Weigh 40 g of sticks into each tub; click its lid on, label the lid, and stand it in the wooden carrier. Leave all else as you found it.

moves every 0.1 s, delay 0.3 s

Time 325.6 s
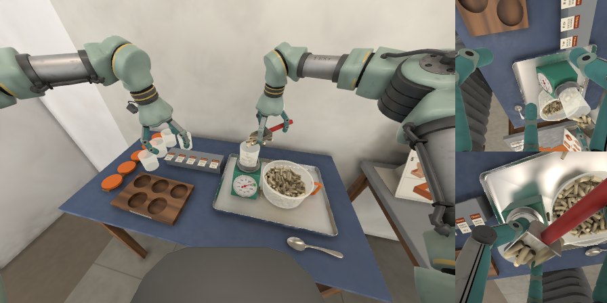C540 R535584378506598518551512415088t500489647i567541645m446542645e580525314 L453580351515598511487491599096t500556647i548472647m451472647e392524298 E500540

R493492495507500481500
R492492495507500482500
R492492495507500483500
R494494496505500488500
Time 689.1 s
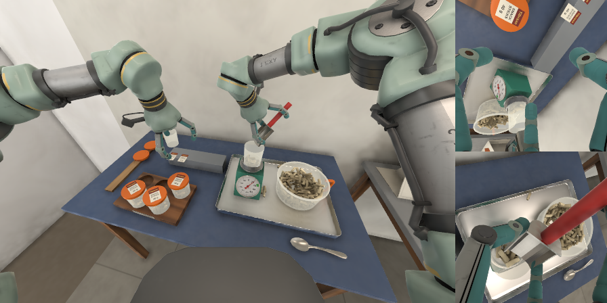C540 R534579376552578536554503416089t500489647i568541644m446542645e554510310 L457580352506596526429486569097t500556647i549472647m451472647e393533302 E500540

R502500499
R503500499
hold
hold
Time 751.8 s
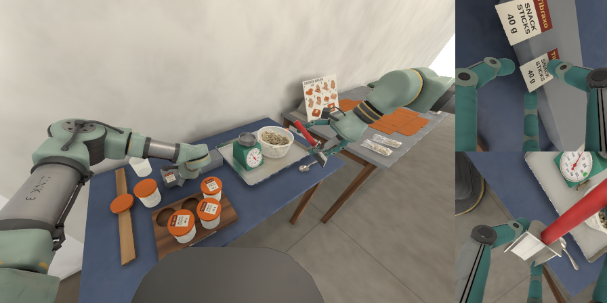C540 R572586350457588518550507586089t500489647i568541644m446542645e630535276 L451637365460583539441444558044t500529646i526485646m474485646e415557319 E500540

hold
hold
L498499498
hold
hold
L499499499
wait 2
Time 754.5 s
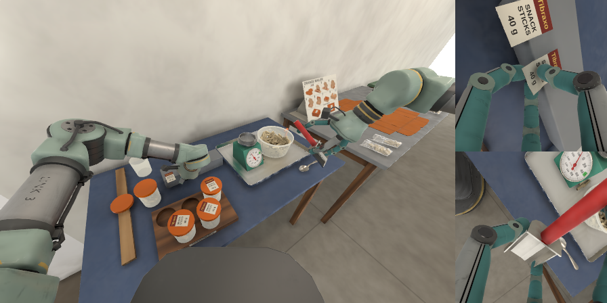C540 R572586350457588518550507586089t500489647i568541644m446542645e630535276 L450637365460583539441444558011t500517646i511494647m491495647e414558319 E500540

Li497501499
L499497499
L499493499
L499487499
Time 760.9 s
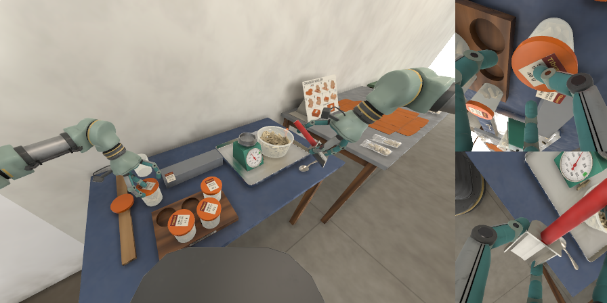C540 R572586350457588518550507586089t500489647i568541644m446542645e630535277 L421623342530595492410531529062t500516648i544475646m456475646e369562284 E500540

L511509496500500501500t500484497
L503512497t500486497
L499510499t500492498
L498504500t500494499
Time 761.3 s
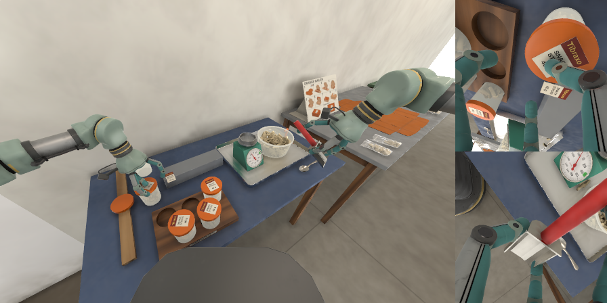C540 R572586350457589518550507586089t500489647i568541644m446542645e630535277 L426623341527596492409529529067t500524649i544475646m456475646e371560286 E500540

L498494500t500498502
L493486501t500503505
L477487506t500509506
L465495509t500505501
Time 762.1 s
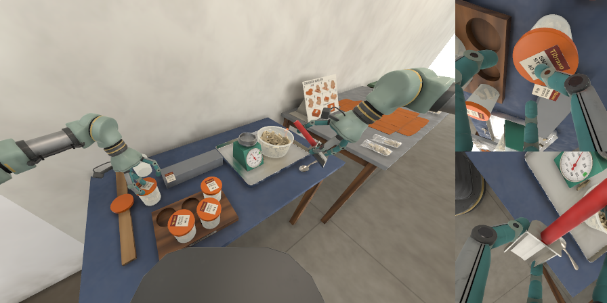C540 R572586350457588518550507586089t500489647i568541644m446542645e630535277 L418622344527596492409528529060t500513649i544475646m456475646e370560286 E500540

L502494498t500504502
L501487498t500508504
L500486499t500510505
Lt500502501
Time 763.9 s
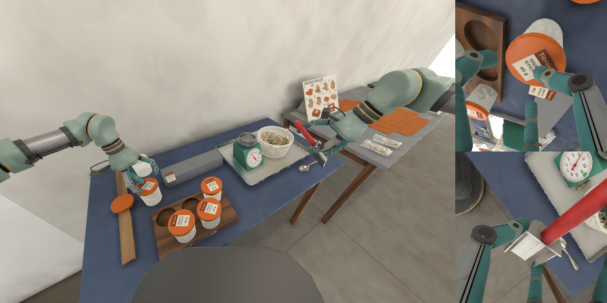C540 R572586350457588518550507586089t500489647i568541644m446542645e630535277 L418621344527596492408528529059t500512646i544475646m456475646e370560285 E500540

L508494496508513519500t500534500i508495500m492495500
L509501495509514522500t500523499
L506504496507511516500
L503502498504506509500
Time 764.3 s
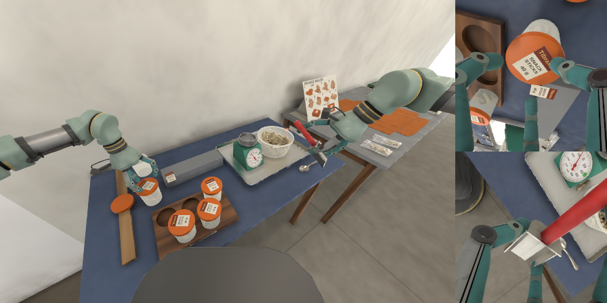C540 R572586350457589518550507586089t500489647i568541644m446542645e631535277 L419620344518598494409519536071t500540647i539477647m461477647e371558286 E500540

L500500499
hold
hold
hold
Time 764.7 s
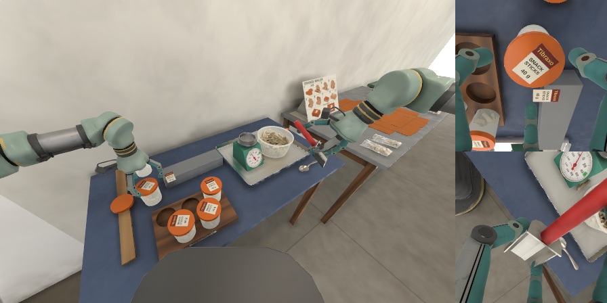C540 R572586350457588518550507586089t500489647i568541644m446542645e630535277 L420621343500600500412500547096t500556647i548472647m451472647e373555289 E500540

hold
L498513500499499500500
L496525500
L496526500
hold
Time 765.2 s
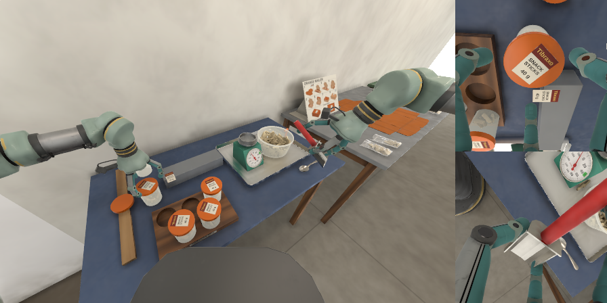C540 R572586350457588518550507586089t500489647i568541644m446542645e630535277 L420621343500600501412500547097t500556647i549472647m451472647e374555290 E500540

hold
hold
hold
Lt500491500i493504500m507504500
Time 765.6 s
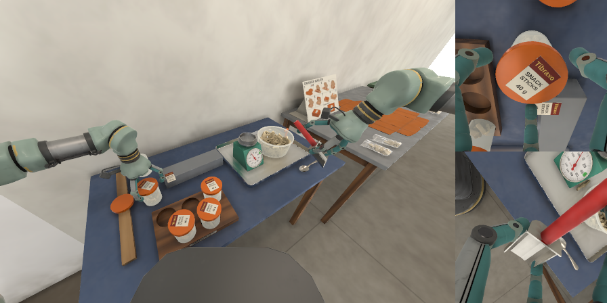C540 R572586350457589518550507586089t500489647i568541644m446542645e631535276 L419629344500600499411500546097t500556647i549472647m451472647e374559290 E500540

Lt500487500i490506500m510506500
hold
Lt500490500i491506500m510506500
Lt500498499i496503499m504502499
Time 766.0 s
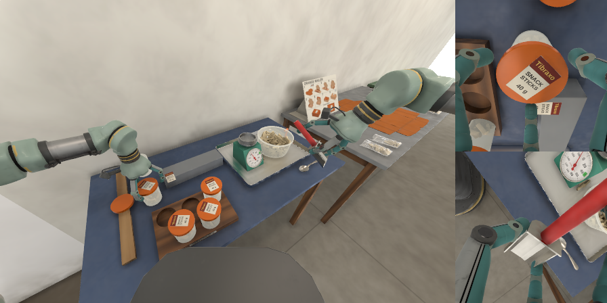C540 R572586350457588518550507586089t500489647i568541644m446542645e630535277 L419629344500600500411500546090t500552647i546473647m454473647e374559290 E500540

Lt500494499i490506498m510506498
Lt500490498i485508497m514508497
hold
L501490499i486507498
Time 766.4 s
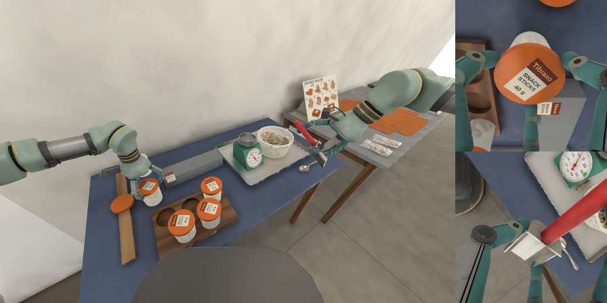C540 R572586350457588518550507586089t500489647i568541644m446542645e630535277 L419629344500600500411500546080t500547647i542476647m458476647e374559290 E500540

L502475498
L514465496500504500500
L532467490500512500500e512479512
L551477486500521500500
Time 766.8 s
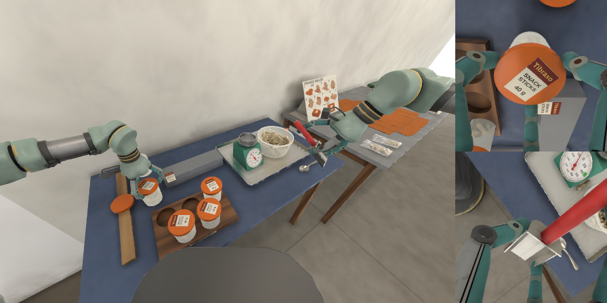C540 R572586350457588518550507586089t500489647i568541644m446542645e630535277 L419628344500600500411500546079t500547646i541476646m459477647e374559290 E500540

L563487482500527500500
L569493481500529500500
L572496480500529500500
L568497481500527499500
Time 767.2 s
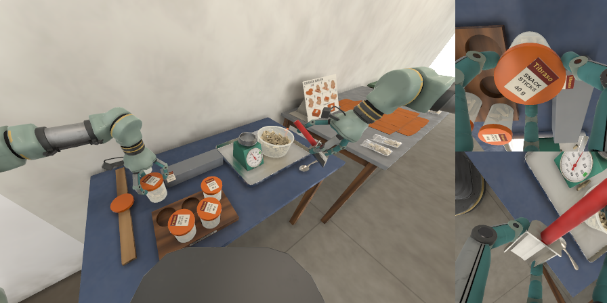C540 R572585350457589518550507586089t500489647i568541644m446542645e631534277 L430617341500600500419500559079t500547646i541476646m459477647e377552293 E500540

L559497483500524499500
L543498487500518499500
L524498492
L508499496
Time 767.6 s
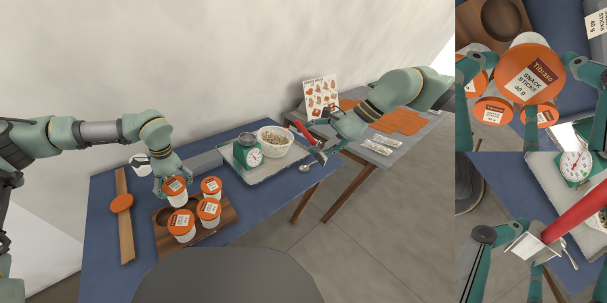C540 R572585350457588518550507586089t500489647i568541644m446542645e630535276 L454616335500600500443500582079t500547646i541476646m459477647e388550304 E500540

hold
hold
hold
Li487508498
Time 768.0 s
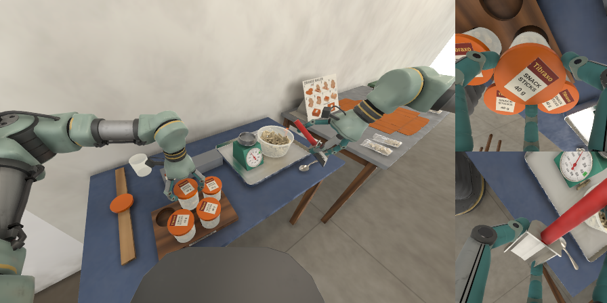C540 R572585350457588518550507586089t500489647i568541644m446542645e630535276 L462616332500600500454500589079t500547646i541476646m459477647e396549309 E500540

hold
hold
L498499499
hold
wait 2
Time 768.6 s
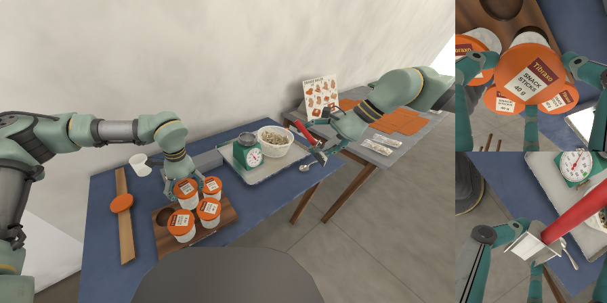C540 R572585350457588518550507586089t500489647i568541644m446542645e630535276 L462616332500600500454500589079t500547646i542476646m459477647e396549309 E500540

L500504499
L500508499499501500500
L500513499
L500513500
L500514499
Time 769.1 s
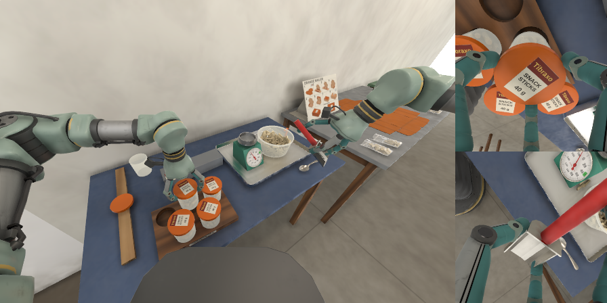C540 R572585350457588518550507586089t500489647i568541644m446542645e630535276 L462616332500600500454500589079t500547646i542476646m459477647e396549309 E500540

L499514499
L499515499
L499516499
L499512499
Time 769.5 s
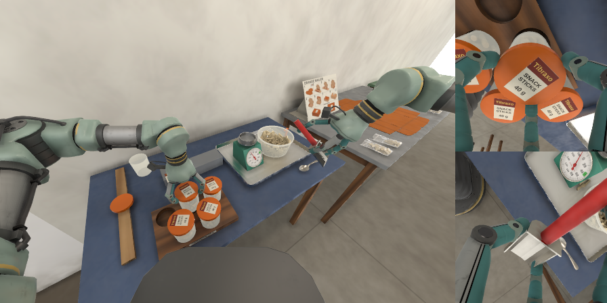C540 R572585350457588518550507586089t500489647i568541644m446542645e630535276 L462620332500600499454501589079t500547646i542476646m459477647e396552310 E500540

hold
hold
hold
Lt500495499i493504499m507503499
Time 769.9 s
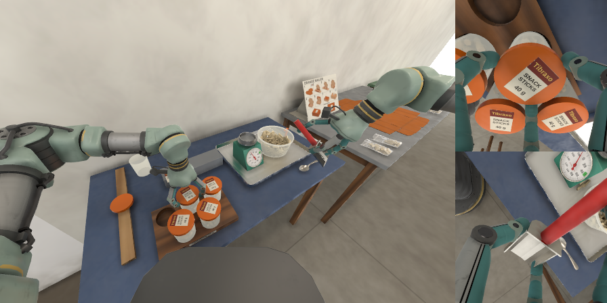C540 R572585350457588518550507586089t500489647i568541644m446542645e630535276 L462626332500600499454501589079t500547646i542476646m459477647e396556310 E500540

Lt500499500i500500501m500500501
Lt500502500i501499500m499499500
Lt500503500i502499500m498499500
Lt500504500i503499500m497499500
Lt500508500i507496500m493497500
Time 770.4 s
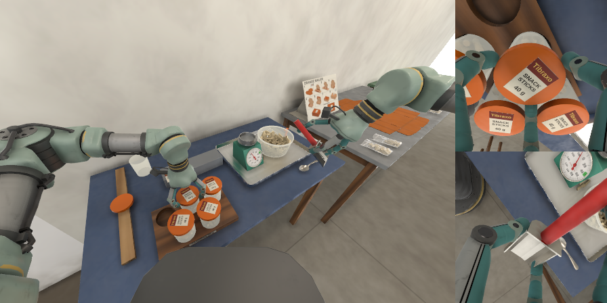C540 R572585350457588518550507586089t500489647i568541644m446542645e630535277 L462627333500600499454501589081t500547646i543475647m458475647e396556310 E500540

Li505497500m494497500
hold
Lm499499500
hold
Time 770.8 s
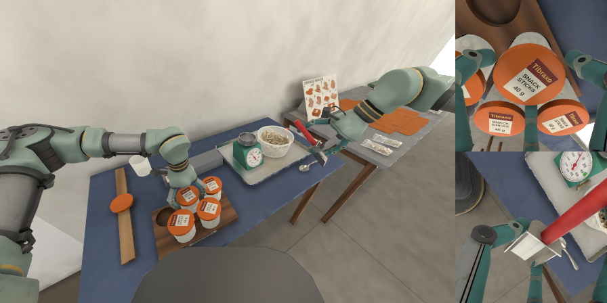C540 R572585350457588518550507586089t500489647i568541644m446542645e630535276 L462627333500600499454501589091t500553646i547473647m453474647e396556310 E500540

L499490499
L497475501
L486466509502497499500
L467469522504492499500
L450480534506487498500
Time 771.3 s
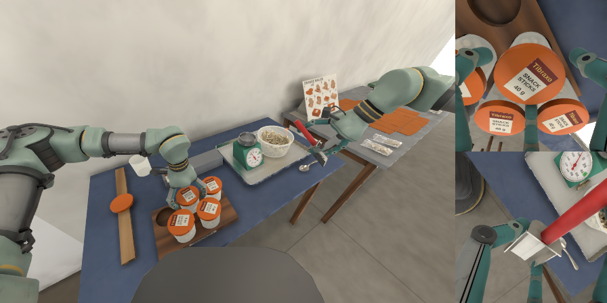C540 R572585350457588518550507586089t500489647i568541644m446542645e630535276 L462626332500600499454501589097t500556646i549472647m451472647e396556310 E500540

L439491541507485498500
L437498544507485498500
L436501544507485498500
L437502544508485499500
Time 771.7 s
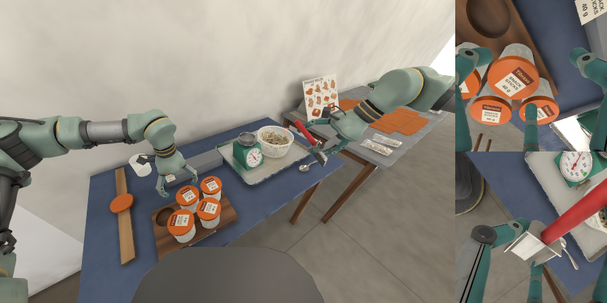C540 R572585350457588518550507586089t500489647i568541644m446542645e630535277 L451617341501600503446498584097t500556646i549472647m451472647e390551306 E500540

L437501543508484499500
L438501543508484499500e492505493
L438501543508484498500
L438502544508485498500
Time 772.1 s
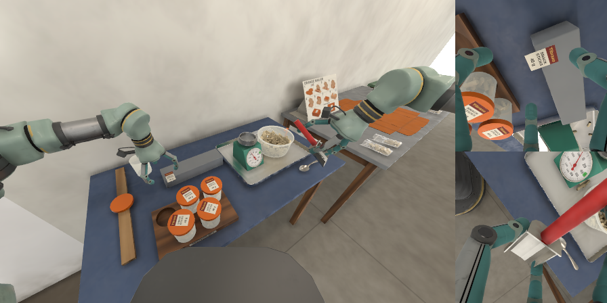C540 R572585350457588518550507586089t500489647i568541644m446542645e630535276 L430617356502599512432493573097t500556646i549472647m451472647e381552298 E500540

L438502543508485499500
L442501541507486499500
L449501535506487499500
L463500526505490499500
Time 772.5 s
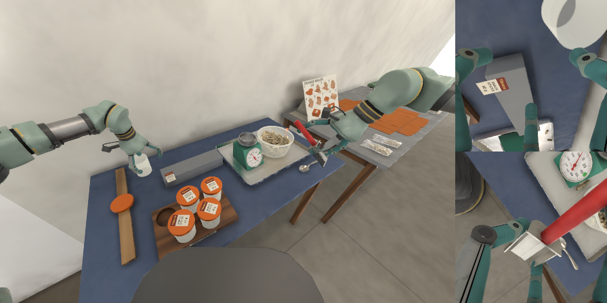C540 R572586350457588518550507586089t500489647i568541644m446542645e630535277 L409618372502598521419489558097t500556646i549472647m451472647e378555295 E500540

L479500514
hold
hold
hold
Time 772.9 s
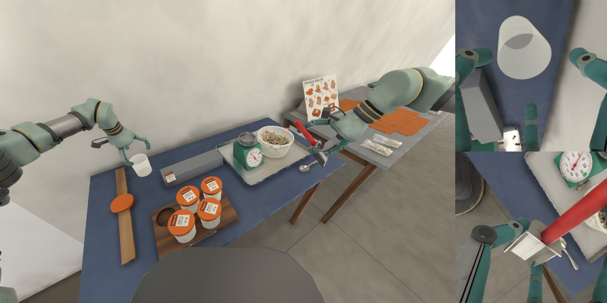C540 R572586350457589518550507586089t500489647i568541644m446542645e631535276 L392619383500596527412487545097t500556646i549472647m451472647e380557297 E500540

hold
hold
L501498498
hold
hold
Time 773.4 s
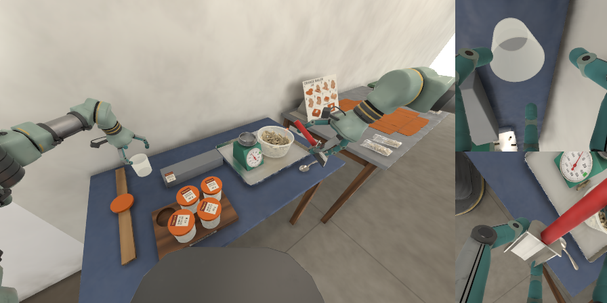C540 R572586350457588518550507586089t500489647i568541644m446542645e631535276 L391619384499596528411487544097t500556646i549472647m451472647e381558298 E500540

L501498499
hold
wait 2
L503498494
L506498490
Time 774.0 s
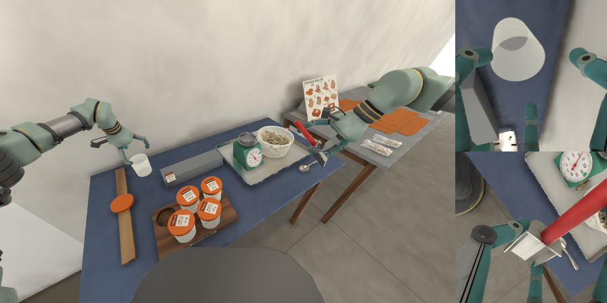C540 R572586350457588518550507586089t500489647i568541644m446542645e630535276 L391619384499596528411486544097t500556646i549472647m451472647e381558298 E500540

L506498490
hold
hold
hold
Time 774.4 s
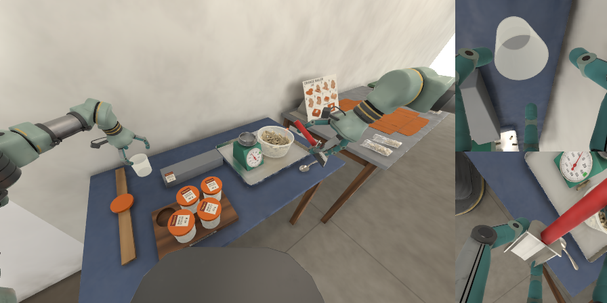C540 R572586350457588518550507586089t500489647i568541644m446542645e630535276 L392619383499596528411486544097t500556646i549472647m451472647e380558297 E500540

L500516499
L499533499
L499545499
L499542499
L500528499
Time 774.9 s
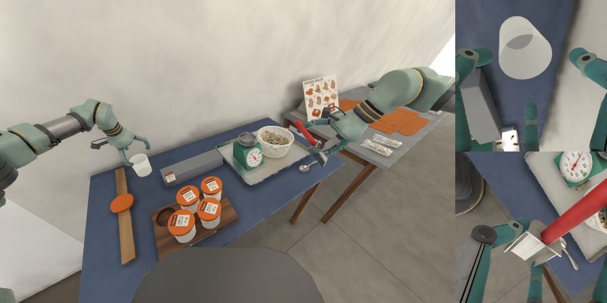C540 R572586350457588518550507586089t500489647i568541644m446542645e630535276 L393619382499596528411486544097t500556646i549472647m451472647e379558296 E500540

L500513499500500501500
hold
hold
hold
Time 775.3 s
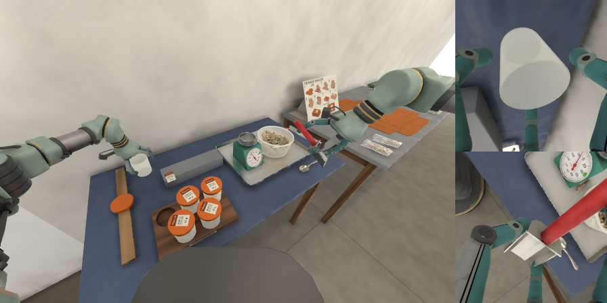C540 R572586350457589518550507586089t500489647i568541644m446542645e631535276 L393634382499596527411487545097t500556646i549472647m451472647e380565297 E500540

Lt500495500i497502500m503502500
Lt500488500i490506500m510506500
Lt500488500i490506500
Lt500489500i490506500m510506500
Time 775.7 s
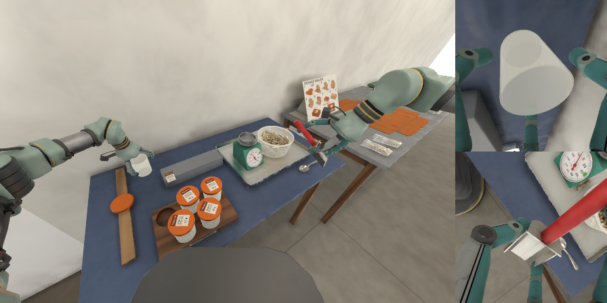C540 R572586350457588518550507586089t500489647i568541644m446542645e630535276 L393635382498596527412486545097t500556646i549472647m451472647e380566297 E500540

Lt500489500i490506500m510506500
L500499498t500499500i497501500m503501500
Lt500497499i493503499m506503499
Lt500495499i491505498m509505498
